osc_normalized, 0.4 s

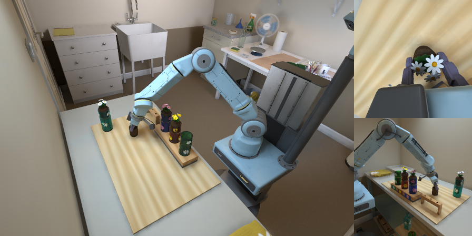R 569 -343 76, 29 -22 -93, -59 -81 0, 46. Base. Camera 790 405 762, -44 -65 -62, -85 52 6

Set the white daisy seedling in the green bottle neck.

[-0.011, 0.015, 0.226, 0.002, 0.000, -0.014, -0.24, 0.000, 0.000, 0.000]
